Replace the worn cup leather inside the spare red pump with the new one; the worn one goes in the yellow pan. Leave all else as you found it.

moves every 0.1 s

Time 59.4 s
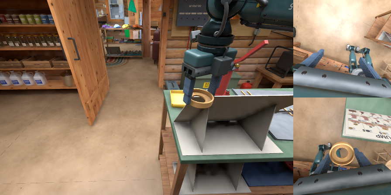C535 R533554323500600500591500540071e603508293 L388532282500600499598500521110e382495210 E489534

B501509501
B501507500
B500505500
B500503501
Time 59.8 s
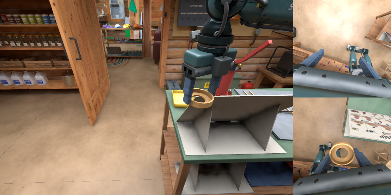C535 R533554323500600500591500540071e602508293 L388532282500600499598500521110e382495210 E489534

hold
hold
hold
hold
hold
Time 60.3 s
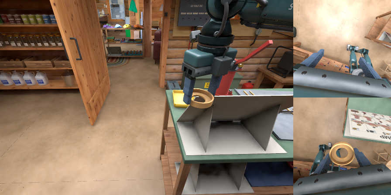C535 R533554323500600500591500540071e602508293 L388532282500600499598500521110e382495210 E489534

hold
B502501499
B505503496
B509506494
B512508491
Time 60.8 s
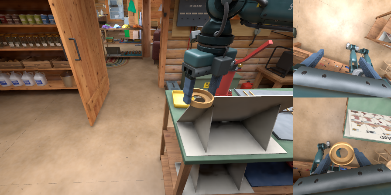C535 R533554323500600500591500540071e602508293 L388531282500600499598500521110e381495210 E489534

B516510489
B519512487
B522514485
B525516483
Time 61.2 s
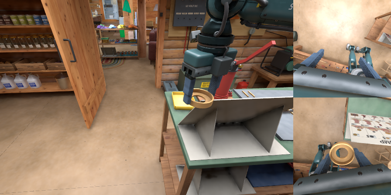C535 R533554323500600500591500540071e601508293 L388531282500600499598500521110e380495212 E489534

B528518481
B531519479
B534521476
B537523474
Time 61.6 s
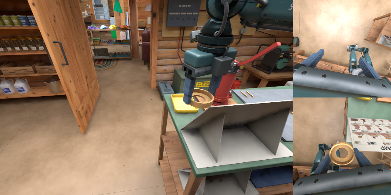C535 R533554323500600500591500540071e602508293 L388531282500600499598500521110e381495210 E489534

B539525473
B542526471
B545528469
B547529467
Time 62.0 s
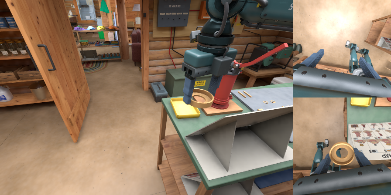C535 R533554323500600500591500540071e602508293 L388531282500600499598500521110e381495210 E489534

B550530466
B552531464
B554533463
B555534462
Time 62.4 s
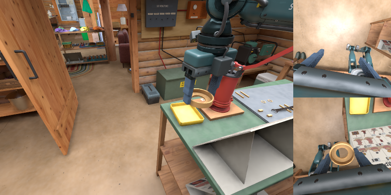C535 R533554323500600500591500540071e602508293 L388531282500600499598500521110e381495210 E489534

B557535461
B559535460
B560536459
B561537458
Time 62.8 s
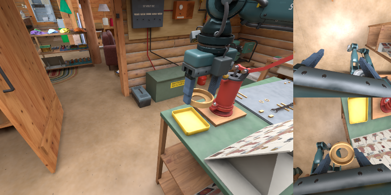C535 R533554323500600500591500540071e602508293 L388532282500600499598500521110e382495210 E489534

B562537457
B563538457
B564538457
B564538456
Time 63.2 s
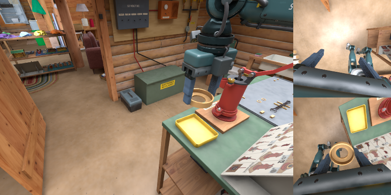C535 R533554323500600500591500540071e602508293 L388532282500600499598500521110e382495210 E489534

B565539455
B565539455
B564539456
B563538457
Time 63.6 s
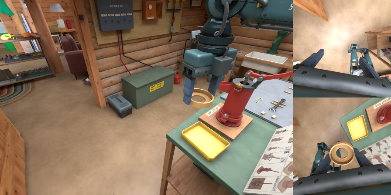C535 R533554323500600500591500540071e602508293 L388532282500600499598500521110e382495210 E489534

B563538457
B563538457
B563537457
B562537458
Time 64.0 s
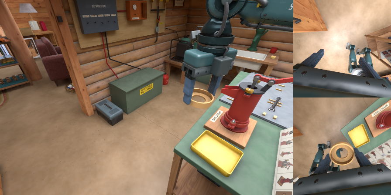C535 R533554323500600500591500540071e600508294 L388532282500600499598500521110e379495215 E489534

B560536459
B558535460
B557534461
B555534462
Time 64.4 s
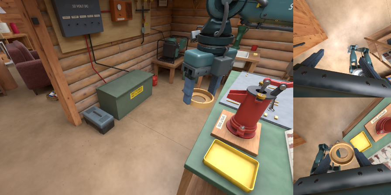C535 R533554323500600500591500540071e601508294 L388532282500600499598500521110e379495215 E489534

B553533463
B552532464
B549530466
B547529468
